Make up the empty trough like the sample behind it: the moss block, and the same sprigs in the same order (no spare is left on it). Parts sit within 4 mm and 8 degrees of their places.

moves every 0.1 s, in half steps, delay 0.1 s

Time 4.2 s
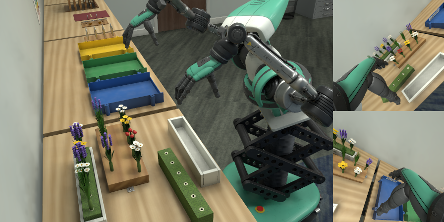C532 R472618558500600500400500495096t515488623i521606624m504606625r487607622l472604602e534616620 L519628465501600500600499505096t515512623i521394624m504394625r487393622l472396602e607631446

hold
B501503501
B503512504
R501500497 B505525508
B508538513
B510549516
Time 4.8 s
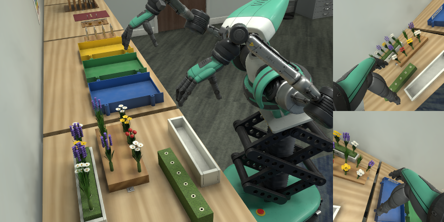C532 R471618551500600499400500493096t515488623i521606624m504606625r487607622l472604602e533616614 L520627458501600500600499507096t515512623i521394624m504394625r487393622l472396602e608630441

B512557519
L501500497 B513562521
B513565523
B513566522
B513565521
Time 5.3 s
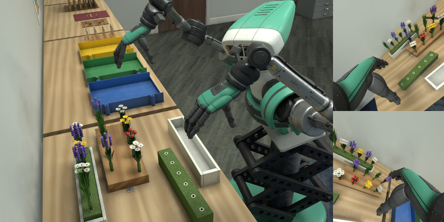C532 R469618512500600500401500487096t515488623i521606624m504606625r487607622l472604602e526616578 L523628423501600500599499513096t515512623i521394624m504394625r487393622l472396602e613630411

B513560520
B511553518
B509543515
B507532511
B504519507
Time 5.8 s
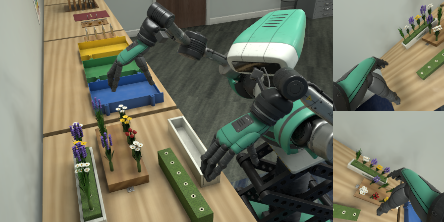C532 R469618469500600500402500480096t515488623i521606624m504606625r487607622l472604602e522616542 L530628384501600501598499520096t515512623i521394624m504394625r487393622l472396602e619631381

hold
hold
hold
hold
hold
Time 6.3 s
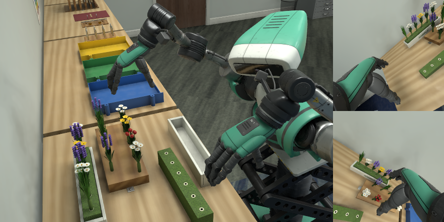C532 R470618466500600500402500479096t515488623i521606624m504606625r487607622l472604602e521616536 L531628382501600500598499521096t515512623i521394624m504394625r487393622l472396602e621630376

hold
hold
hold
hold
Rr500497501
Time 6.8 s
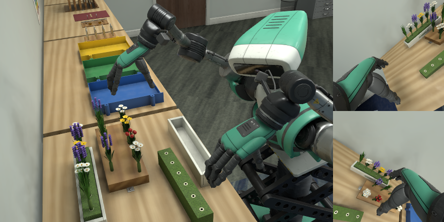C532 R470618465500600500402500479096t515488623i521606624m504606625r487607622l472604602e521616536 L531628381501600500598499521096t515512623i521394624m504394625r487393622l472396602e621630376

Ri501500500m501500500r500476499l501488505
Ri502500500m502500500r501442481l505457504
Ri502500500r502441455l507438480
Rr503463450l505451456
Rl503479458
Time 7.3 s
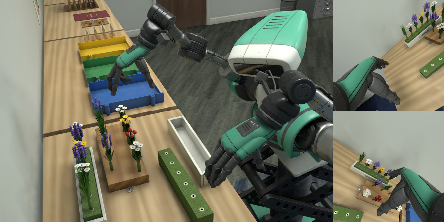C532 R470618465500600500402500479096t515488623i523605624m506606625r489543590l477548596e521616536 L531628381501600500598499521096t515512623i521394624m504394625r487393622l472396602e621630376

Rr501499489
Rl500501492
Rr500501496l500501496
L502502499
L500510496504496500500
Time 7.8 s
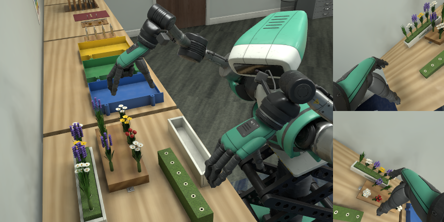C532 R470618465500600500402500479096t515488623i523606624m506606625r490540568l479539560e521616536 L531628381501600500598499521096t515512623i521394624m504394625r487393622l472396602e621630376

L500520491507492501500e502516495
L499528489511490499500e501522493
L497536490513488498500e500530491
L493546495515488499500e495538489
L487554500517488498500e489544488
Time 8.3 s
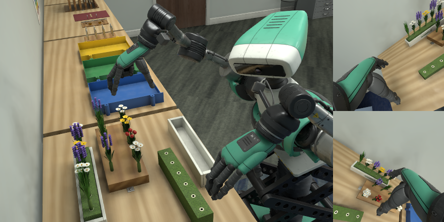C532 R470618465500600500402500479096t515488623i523606624m506606625r490541566l479539560e521616536 L531635379501600509596497528096t515512623i521394624m504394625r487393622l472396602e621635375

L481558507519486497500e479550486
L473562518518488495500e475552486
L465564533518490495500e464550487
L457564548516492496500e458550488
L452558565513496495500e439554490
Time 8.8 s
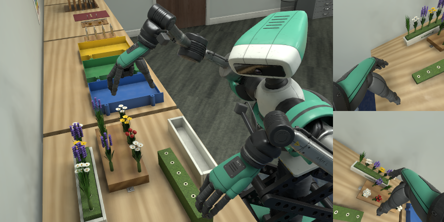C532 R470618465500600500402500479096t515488623i523606624m506606625r490541566l479539560e521616536 L525649384502597523593490536096t515512623i521394624m504394625r487393622l472396602e615648371

L448550580511498495500e432536494
L447542594504502496500e428522498
L448536602500502496500e425510502
L454528608496504497500e425498506
L463522608493504499500e425490511
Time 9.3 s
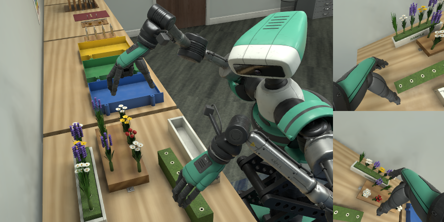C532 R470618465500600500402500479096t515488623i523606624m506606625r490541566l479539560e521616536 L511662408506595530592483536096t515512623i521394624m504394625r487393622l472396602e598657370

L471518607487506502500e427484514
L477518601486504503500e434476515
L483514591484504504500e442466518
L490514579482504505500e448460522
L496510567480502505500e454456523
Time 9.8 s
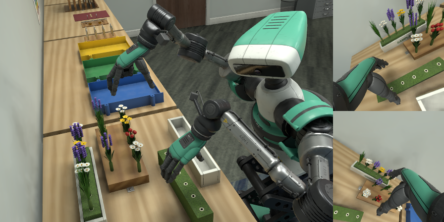C532 R470618465500600500402500479096t515488623i523606624m506606625r490541566l479539560e521616536 L504667433506598517593488534096t515512623i521394624m504394625r487393622l472396602e580652374

L498510555483502506500e465460520
L499510543485502505500e471466519
L500508531487500505500e477472516
L502506521489500505500e483476515
L502504513493500504500e491484509
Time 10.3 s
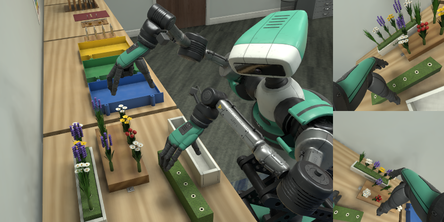C532 R470618465500600500402500479096t515488623i523606624m506606625r490541566l479539560e521616536 L504669444501600502594498534096t515512623i521394624m504394625r487393622l472396602e571642380

L501500506
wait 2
L500500500
hold
Rt500505501i500492501m500495500 L499508498t500495501i500505501m500505500r500505500l500503502
Rt500510501i500486501m500489500 L496526497t500490501i500510501m500511500r500511500l500508504
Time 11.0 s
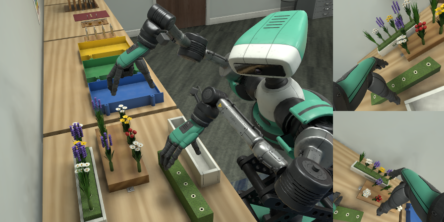C532 R470618465500600500402500479096t515488623i523606624m506606625r490541566l479539560e521616536 L504670445500600500594500534096t515512623i521394624m504394625r487393622l472396602e570640381

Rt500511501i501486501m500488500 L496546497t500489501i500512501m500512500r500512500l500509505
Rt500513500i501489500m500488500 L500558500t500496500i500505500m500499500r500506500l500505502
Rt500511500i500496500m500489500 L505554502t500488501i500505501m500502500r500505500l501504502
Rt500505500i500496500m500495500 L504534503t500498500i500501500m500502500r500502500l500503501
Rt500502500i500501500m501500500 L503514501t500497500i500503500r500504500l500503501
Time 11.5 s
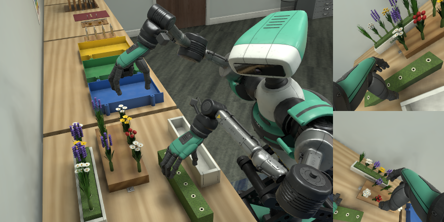C532 R470618465500600500402500479072t515503624i524588626m506591625r490541566l479539560e521616536 L503680445500600500594500534082t515501624i521406626m504402625r488405622l472405607e570645379

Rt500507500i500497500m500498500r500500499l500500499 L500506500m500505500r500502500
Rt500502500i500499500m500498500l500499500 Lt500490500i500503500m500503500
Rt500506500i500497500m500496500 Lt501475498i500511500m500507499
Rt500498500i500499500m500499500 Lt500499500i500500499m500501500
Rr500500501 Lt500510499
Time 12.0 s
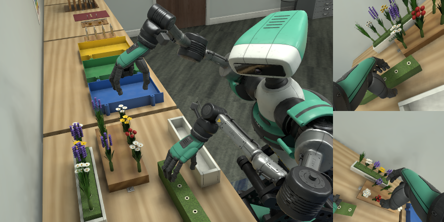C532 R470618465500600500402500479061t515510624i524585626m506586625r490541566l478539560e521616536 L504683445500600500594500534061t515487625i521413626m504410625r488409622l472408608e570646379

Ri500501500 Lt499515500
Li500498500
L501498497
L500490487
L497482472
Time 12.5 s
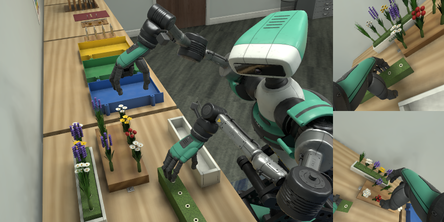C532 R470618465500600500402500479062t515508624i524585626m506585625r490540566l478539560e521616536 L504683445500600500594500534072t515496624i521410625m504409625r488409622l472408608e570646379

L495474451
L495472433e550496479
L499482422
L502498420
L505514439
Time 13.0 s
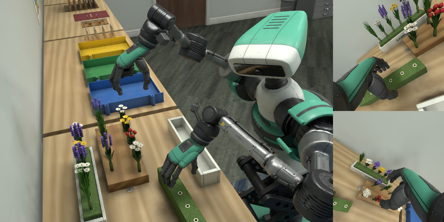C532 R470618465500600500402500479062t515508624i524585626m506585625r490540566l478539560e521616536 L503678432500600501594500534072t515496624i521410625m504409625r488409622l472408608e580646375

L505524462
L504522485
L502516495
L500508500
L500504500
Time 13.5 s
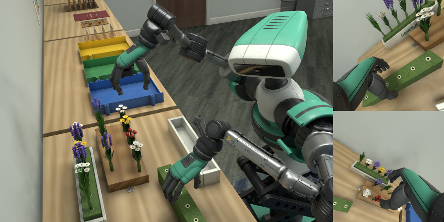C532 R470618465500600500402500479062t515508624i524585626m506585625r490540566l478539560e521616536 L503682422500600501594500534072t515496624i521410625m504409625r488409622l472408608e589649372

hold
hold
L501500502
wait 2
R503494501 L500502500
R503486501e508480503 Le503486501
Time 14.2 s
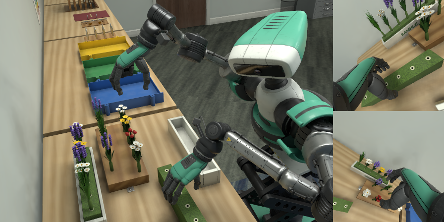C532 R470618465500600500402500479062t515508624i524585626m506585625r490540566l478539560e521616536 L503683422500600500594500534072t515496624i521410625m504409625r488409622l472408608e589649372

R504476500e513468504 Le505476502
R505466502499500503500e516458505 L500498500498500501500e506470504
R505466502e515458504 Le506470504
R501462502e518454500 Le509466504
R499460498e521450496 Le510460506
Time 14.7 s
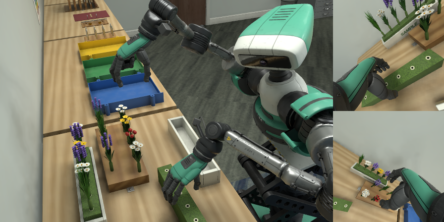C532 R471611465499600500402499479062t515508624i524585626m506585625r490540566l478538560e525608537 L503683422500600500594500534072t515496624i521410625m504409625r488409622l472408608e590644373

R500460500e521450496 Le507462505
R500458500e521450496 Le507462505
R498462501e518454495 L502500499e507462505
R497466499e515456495 Le505464506
R497470499e513460495 Le504466507
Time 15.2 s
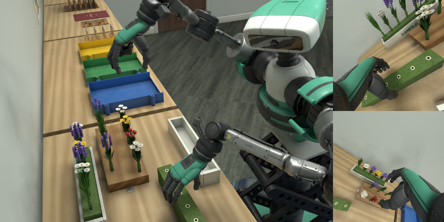C532 R471600465499600500402499479062t515508624i524585626m506585625r490540566l478538560e530595536 L503683422500600500594500534072t515496624i521410625m504409625r488409622l472408608e592634374

R497474499e512466496 L500498500e503472505
R498482501e509476496 Le502480504
R498490501e504484496 Le504488503
R497498499499500498500e503494496
hold
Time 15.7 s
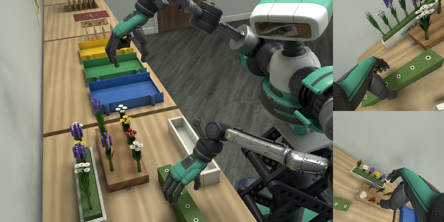C532 R470596465500600500402500479062t515508624i524585626m506585625r490540566l478539560e533588535 L504684422500600500594500534072t515496624i521410625m504409625r488409622l472408608e593627375

R500500500500500500500
hold
R501496502
Lt500497500i500504500m500503500r500503500l500507501
L502506499t500494500i500506500m500505500r500505500l500509501
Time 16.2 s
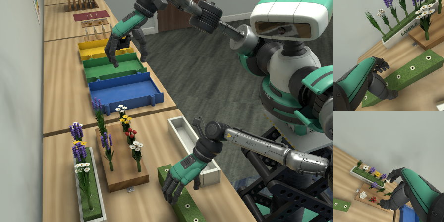C532 R470596465500600500402500479062t515508624i524585626m506585625r490540566l478539560e533588534 L503683422500600500594500534072t515496624i521410625m504409625r488409622l472408608e593627375

L502514499i500506500m500505500r500505500l500508501
L504522500t500495500i500506500m500505500r500505500l500507500
L503526501t500495500i500506500m500505500r500505500l500506500
L502524499t500495500i500505500m500505500r500505500l500506500
L500518500t500496500i500505500m500505500r500505500l500506500
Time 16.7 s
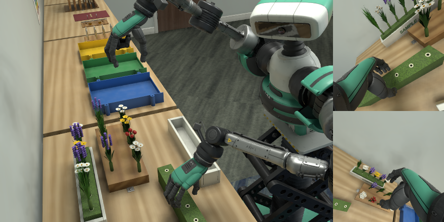C532 R470596465500600500402500479062t515508624i524585626m506585625r490540566l478538560e533588534 L504688422500600500594500534055t515488624i521420625m504417625r488417622l472421609e593629375

Lt500496500i500501500m500505500r500505500l500506500
Lt500496500i500499500m500505500r500505500l500506500
Lt500501500m500505500r500505500l500506500
Lt500498500i500502500m500501500r500502500l500497500
Lt500492499i500505500m500501499
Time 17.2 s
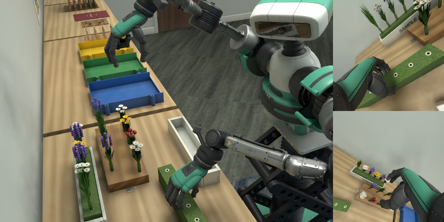C532 R470596465500600500402500479062t515508624i524585626m506585625r490540566l478538560e533588534 L504690422500600500594500534050t515486624i521420625m504423626r488424622l472431609e592629375

Lt501486498i500507499m500501499r500501500
Lt501486498m500503499
Lt500486498i500507499m500505499l500501500
hold
L500496500
L501480502
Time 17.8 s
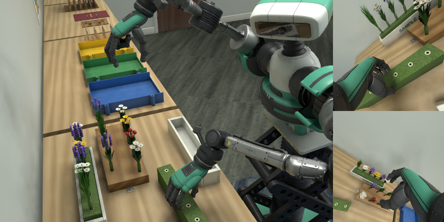C532 R470596465500600500402500479062t515508624i524585626m506585625r490540566l478538560e533588534 L504690422500600500594500534046t516483624i521423625m504423625r488423622l472426609e592629375

L502458508
L505440531498500501500
L508432556
L513434579499502503500e457472517
L515444589498502505500
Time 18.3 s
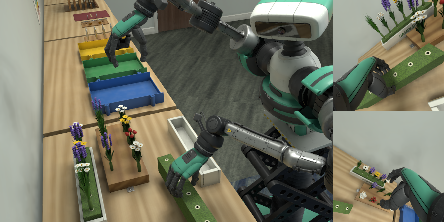C532 R470596465500600500402500479062t515508624i524585626m506585625r490540566l478539560e533588534 L504682426500600499594501534046t515484624i521423625m504423625r488423622l472426609e590627376

L517452597499502507500
L518458598499502507500
L518458598499502507500
L519462600499504507500e430472548
L522468601499504507500
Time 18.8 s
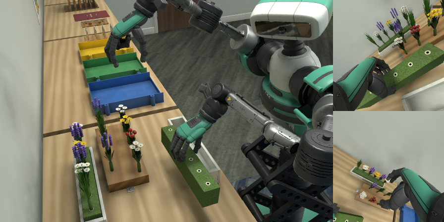C532 R470596465500600500402500479062t515508624i524585626m506585625r490540566l478539560e533587534 L508669449494600498594506533046t515484624i521423625m504423625r488423622l472426609e575621384

L524472602499504507500
L523480603499504507500
L521490604499504507500e431482582
L520506602499502507500e434490591
L519520596501502506500e444498589
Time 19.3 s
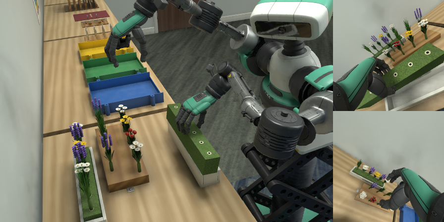C532 R470596465500600500402500479062t515508624i524585626m506585625r490540566l478539560e533587534 L514662478487599497595513529046t515484624i521423625m504423625r488423622l472426609e557616401

L514532573500502504500
L508536547
L505528522501500502500
L504516507
L502506499
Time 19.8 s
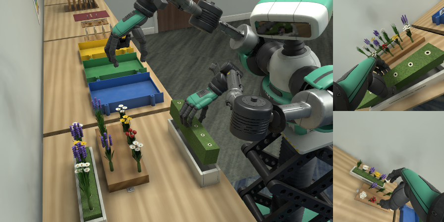C532 R470596465500600500402500479062t515508624i524585626m506585625r490540566l478539560e533587534 L517669494483599497594517528046t515484624i521423625m504423625r488423622l472426609e547618417

L502504499
hold
hold
hold
hold
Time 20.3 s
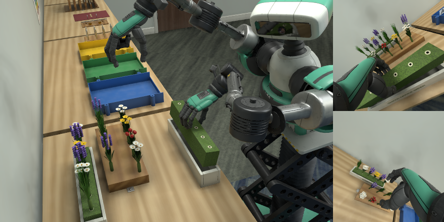C532 R470596465500600500402500479062t515508624i524585626m506585625r490540566l478538560e533587534 L517671494483598498594517529046t515484624i521423625m504423625r488423622l472426609e547619417

hold
L500496500
hold
Lt499487498r500503499
hold
hold
